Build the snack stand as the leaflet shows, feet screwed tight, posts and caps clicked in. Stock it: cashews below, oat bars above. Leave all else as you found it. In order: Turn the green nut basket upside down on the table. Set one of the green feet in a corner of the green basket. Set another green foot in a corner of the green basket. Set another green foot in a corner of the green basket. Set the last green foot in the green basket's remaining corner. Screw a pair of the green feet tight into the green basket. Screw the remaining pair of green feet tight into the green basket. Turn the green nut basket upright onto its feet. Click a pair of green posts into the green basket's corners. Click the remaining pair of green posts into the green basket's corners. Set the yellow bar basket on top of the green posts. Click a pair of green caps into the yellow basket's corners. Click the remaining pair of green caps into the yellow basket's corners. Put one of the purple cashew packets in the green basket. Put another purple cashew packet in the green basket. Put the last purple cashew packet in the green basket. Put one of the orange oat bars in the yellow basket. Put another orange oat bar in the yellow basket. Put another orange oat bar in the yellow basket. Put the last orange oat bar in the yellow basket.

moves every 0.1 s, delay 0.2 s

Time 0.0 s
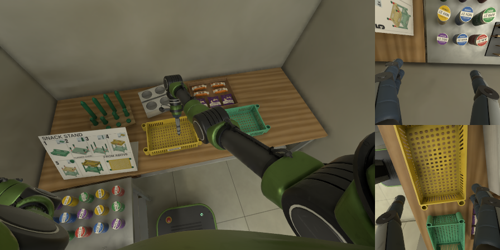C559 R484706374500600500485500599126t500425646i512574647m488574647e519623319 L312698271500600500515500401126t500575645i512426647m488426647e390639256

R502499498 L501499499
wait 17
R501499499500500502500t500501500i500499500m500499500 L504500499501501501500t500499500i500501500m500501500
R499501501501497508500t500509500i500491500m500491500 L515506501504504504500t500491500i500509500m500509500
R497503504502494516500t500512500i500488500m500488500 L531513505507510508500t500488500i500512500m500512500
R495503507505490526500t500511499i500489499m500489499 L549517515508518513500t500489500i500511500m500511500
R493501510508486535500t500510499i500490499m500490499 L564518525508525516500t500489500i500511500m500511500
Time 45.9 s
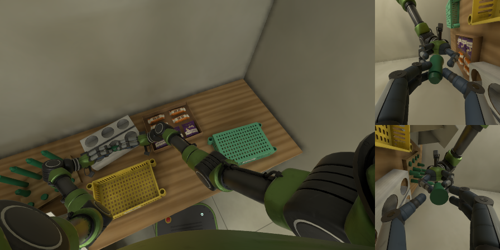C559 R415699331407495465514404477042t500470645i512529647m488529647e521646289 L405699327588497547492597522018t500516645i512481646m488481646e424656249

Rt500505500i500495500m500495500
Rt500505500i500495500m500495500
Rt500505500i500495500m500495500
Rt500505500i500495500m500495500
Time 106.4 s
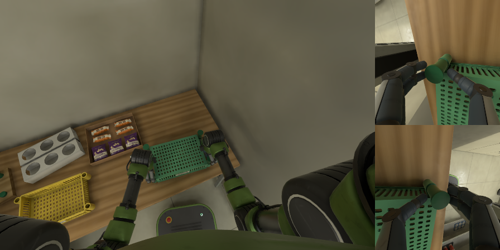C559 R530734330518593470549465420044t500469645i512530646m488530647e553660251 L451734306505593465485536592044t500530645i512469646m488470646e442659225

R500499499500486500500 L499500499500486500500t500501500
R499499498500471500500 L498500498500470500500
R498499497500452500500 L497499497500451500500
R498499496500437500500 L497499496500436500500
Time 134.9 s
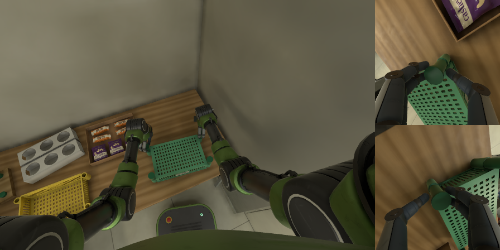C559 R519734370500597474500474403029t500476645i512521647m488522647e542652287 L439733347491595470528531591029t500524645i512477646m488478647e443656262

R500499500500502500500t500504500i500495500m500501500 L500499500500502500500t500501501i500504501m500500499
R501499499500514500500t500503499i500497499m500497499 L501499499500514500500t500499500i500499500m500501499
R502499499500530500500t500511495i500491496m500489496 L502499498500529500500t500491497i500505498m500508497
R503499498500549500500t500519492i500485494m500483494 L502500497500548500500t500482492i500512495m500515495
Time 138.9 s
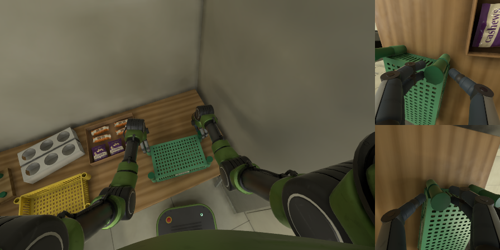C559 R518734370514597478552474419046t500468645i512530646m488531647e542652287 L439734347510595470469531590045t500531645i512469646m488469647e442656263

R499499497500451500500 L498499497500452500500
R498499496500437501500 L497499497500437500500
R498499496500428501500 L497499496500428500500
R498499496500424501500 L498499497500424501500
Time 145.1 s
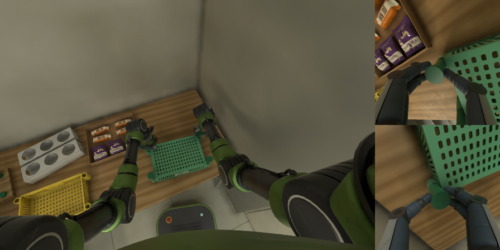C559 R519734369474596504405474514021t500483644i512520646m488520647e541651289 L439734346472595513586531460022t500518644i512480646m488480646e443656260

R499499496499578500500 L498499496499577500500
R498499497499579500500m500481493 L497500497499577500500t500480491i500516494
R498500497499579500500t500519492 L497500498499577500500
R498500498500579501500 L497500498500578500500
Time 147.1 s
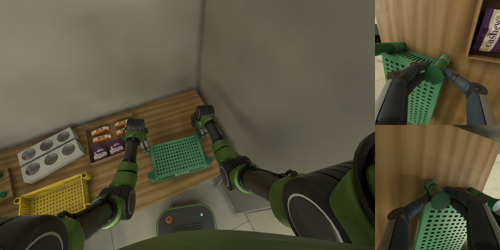C559 R518734370514597478554474420026t500479645i512522646m488523647e542652287 L438734347510595471467531589027t500521644i512477646m488477647e442655263

Ri500508500 Lt500510501m500493500
Rt500493501m500506500 Lm500495500
hold
R500499499500492500500 L500499499500492500500
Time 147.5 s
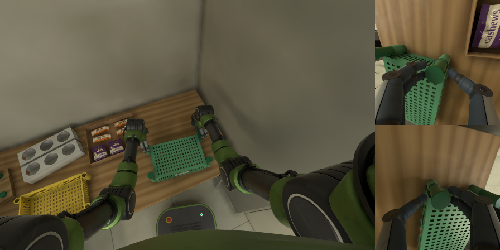C559 R518734370514597478552474419044t500470645i512530646m488531646e542652287 L438734347510595471469531590044t500530645i512470647m488470647e442656263

R500499498500478500500t500499500m500499500 L499499498500478500500
R499499497500460500500 L499499497500460500500
R499499497500443500500 L498499497500444500500
R498499496500431500500 L498499497500432500500
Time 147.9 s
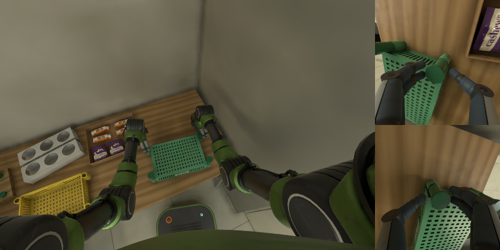C559 R518734369518596481567474430046t500468645i512531646m488531647e542652287 L438734346515595473453531582045t500531645i512469647m488469647e442656262

R498499497500425501500 L497499497500426500500
R499499496500423501500 L498499496500423501500
R500499496500422501500 L498499496500423501500
R500499496500422501500 L499499496500422501500
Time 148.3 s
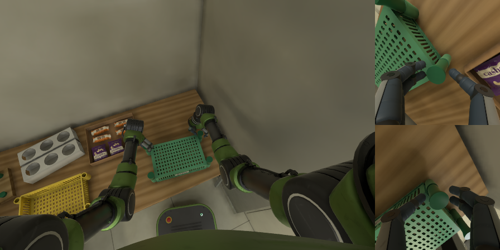C559 R518734369527596499596473498046t500468645i512531646m488531647e542652289 L438734346531595491409532526045t500531645i512469647m488469647e442656261

R501499496499422501500 L500499496500422501500
R501499497499422501500 L501499496500422501500
R502498497499422501500 L502499497500423500500
R502498498499422500500 L502499497499423500500
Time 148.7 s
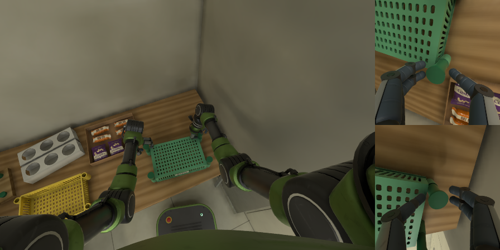C559 R518734369518596520564473572046t500468645i512531646m488531647e542651290 L438734345526595518421531447045t500531645i512469647m488469647e442656260

R502499498499422500500 L503499497499423500500
R503499498499422500500 L503499497499423500500
R503499498499422500500 L503499498499423500500
R503499499499422500500 L503499499499422500500
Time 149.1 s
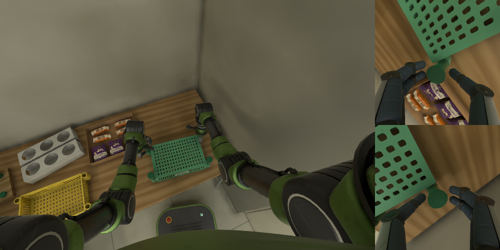C559 R519734369497596526487473595046t500468645i512531646m488531647e541650291 L439734345504595531488532406045t500531645i512469647m488469647e442656260

R503499500500421499500 L503499499499422500500
R502499501500421499500 L503499500500422499500
R502499501500421499500 L503499501500422499500
R501499501500422499500 L503499501500422499500
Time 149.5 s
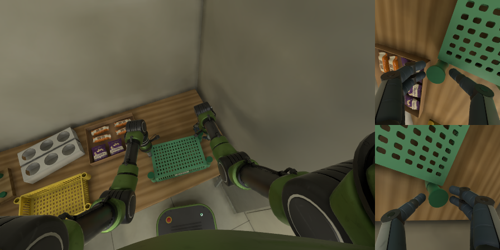C559 R519734369477596515419473552046t500468645i512531646m488531647e541651290 L439734346479595523563532429045t500531645i512469647m488469647e443656261

R501499501500422499500 L502498502500422499500
R500498501500422499500 L501499502500423499500
R500498502501422499500 L500499502500423499500
R499499501501422499500 L500499501500423499500
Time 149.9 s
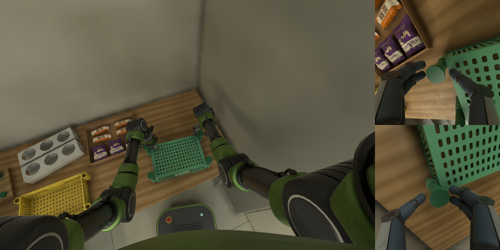C559 R519734369474596492408473472046t500468645i512531646m488531647e541651289 L439733346468595499595532502045t500531645i512469647m488469647e443656262

R499499501501422500500 L499499501501422500500
R499499501501427500500 L499499501501427500500
R499499501501436500500 L499499502501437500500
R499499501502453500500 L500499501501453500500
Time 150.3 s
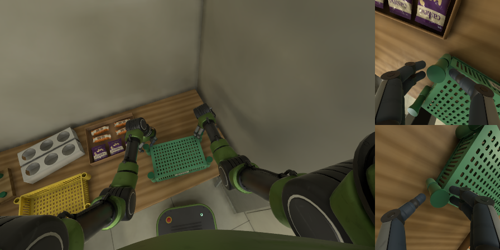C559 R518734369489596475461473412046t500468645i512531646m488531647e542652288 L439733346480595476561532572045t500531645i512469647m488469647e442656262

R500499500501472500500 L500499501501472500500
R501499500501487500500
hold
hold
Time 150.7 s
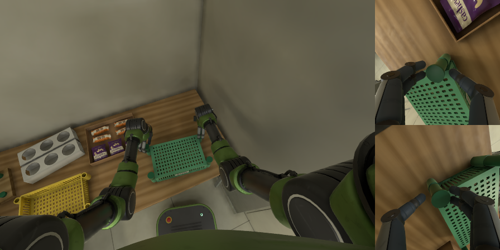C559 R518734370500597474500474403046t500468645i512531646m488531647e542652287 L439733347491595470527531591045t500531645i512469647m488469647e442656263

hold
R500499498t500504500i500497501m500495500 Lt500496500i500504500m500504500
R500499497t500505500i500496501 Lt500495500i500505500m500505500
Rt500505500i500496500m500495500 Li500505500m500505500
Rt500505500i500495500m500495500 Lt500495500i500505500m500505500
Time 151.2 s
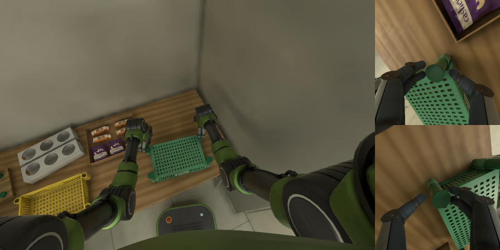C559 R518734370500597474501474403043t500470645i512530647m488529647e542652287 L439733347491595470526531591042t500530645i512471647m488471647e442656263

Rt500505500i500494500m500495500 Lt500495500i500505500m500505500
Rt500505500m500495500 Lt500495500i500505500m500505500
Rt500505500i500495500m500494500 Lt500495500i500505500m500505500
Rt500505500i500494500m500494500 Lt500495500i500505500m500505500
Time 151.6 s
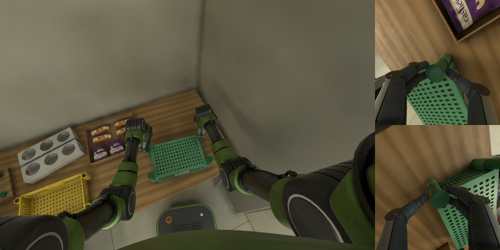C559 R518734370500597474501474403030t500476645i512524647m488523647e542652286 L439733347491595470526531591030t500523645i512477647m488477647e442656263

Rt500502500m500499500 Lt500497499i500503499m500503499
R500500499499502500500t500504499i500497499m500496499 L501499499500503500500t500488496i500509497m500509497
R501500499499514500500t500513495i500491496m500489496 L501499499500514500500t500480491i500516494m500516494
R501500499499530500500t500517493i500488495m500485495 L502499498499530500500t500477489i500518493m500518493
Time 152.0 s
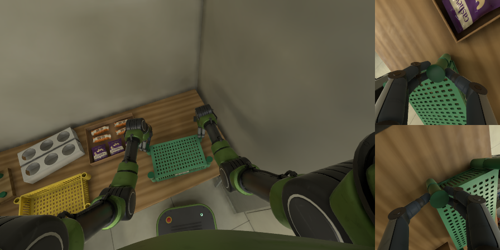C559 R518734370500597474501474403024t500479646i512520647m488521647e542652287 L439733347491595471527531591025t500521645i512479647m488479647e442656263

R502499498500549499500 L503499497499548500500t500478490i500518493m500519493
R503499498500563499500i500487496 L503499496499563500500i500518493
R503499498500572499500m500486495 L503499496500572499500
R503499498501577499500 L502500496500576499500
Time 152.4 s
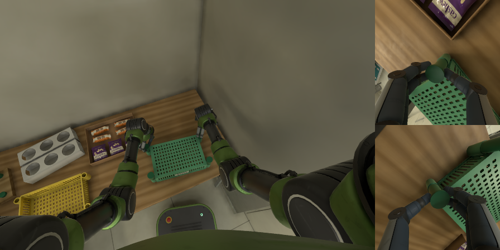C559 R519734369489596475460473413021t500481645i512519646m488519647e542652287 L439733346479595476563532571022t500519644i512480646m488480646e443656262

R503499498501578499500 L502500496500577499500
R502499497500579499500t500516494i500486495m500485495 L501500497500578499500
R502499497500579499500 L501499497500578499500
R501499496500579500500t500518493i500484495m500483494 L500499496500578500500
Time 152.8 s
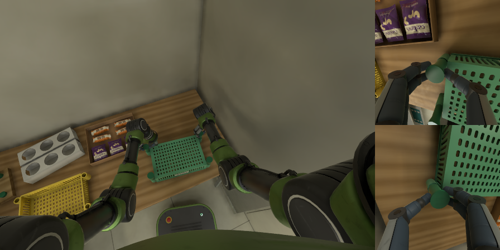C559 R519734369474596493408473473021t500481644i512519646m488519647e541652288 L439733346468595500595532500022t500519644i512480646m488480646e443656261

R500499496500578500500t500519492i500484494m500483493 L499499496500577500500
R500499496500578500500t500520492i500483494m500482493 L499500496500577500500
R499499496499578500500t500521491i500482493m500481493 L498500497499577500500t500480492i500519493
R498500497499578500500 L498500497499578500500
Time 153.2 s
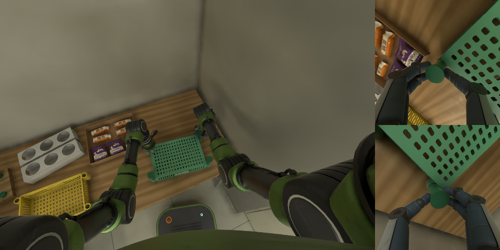C559 R519734368478596515420473553021t500481644i512519646m488519647e541651289 L439733345479595524562532428022t500518644i512480646m488480646e443656260

R498500498499578500500 L497499498499578500500
R498500498499578500500 L497499499500578500500
R498500498499579500500 L497499499500578501500
R498500498499579500500 L498499500500578501500
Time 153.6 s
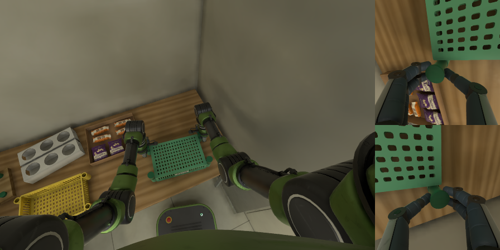C559 R518734368497596527488473596020t500482644i512519646m488519647e541651291 L438734345505595531487531406022t500519644i512480646m488480646e442656260

R498500499500579501500 L498499501500578501500
R498500499500579501500 L498499502500578501500
R498500500500578501500 L498499503501578500500
R498499501500578500500 L498499503501578500500
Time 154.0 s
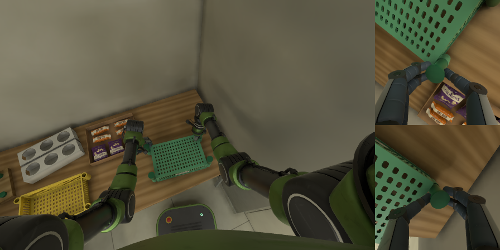C559 R518734369518596520565473571020t500482644i512519646m488519647e542651290 L438734346527595517420531449022t500519644i512480646m488480646e442656261

R498499501500578500500 L499499503501578500500
R499499502500579500500t500517493i500485494m500483493 L500499502501578501500
R500500502501579501500t500515494i500487495m500485494 L501499502501578501500
R501500502501577500500t500511497i500490497m500489497 L501499502501576500500t500485494i500514495m500514495
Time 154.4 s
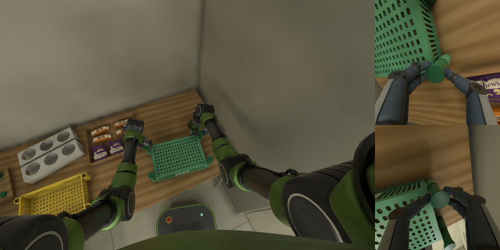C559 R518734369527596498596473496020t500482644i512519646m488519647e542651289 L438734346530595491409532527022t500519644i512480646m488480646e442656262

R501500501501568500500t500504499i500497499m500496499 L501499502501568500500t500495499i500505499m500505499
R500499501501557500500t500499500i500501500m500501500 L501499501501556500500t500501500i500499500m500499500
R500499501501537500500t500498500i500502500m500502500 L500499500501537500500t500502500i500498500m500498500
R499498500501520500500t500497500i500503500m500503500 Lt500503500i500497500m500497500
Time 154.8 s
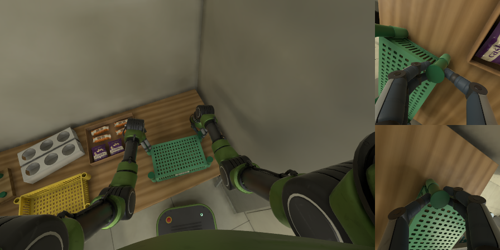C559 R518734369518596480566473429023t500480645i512520647m488520647e542652287 L439734347515595473454531583024t500520645i512479647m488479647e442655263

Rt500497500i500504500m500503500 Lt500503500i500496500m500496500
Rt500490500i500510499m500510499 Lt500510500i500491499m500490499
Rm500509499 Lt500509501i500493500m500492500
Ri500506500m500506500 Lm500495500
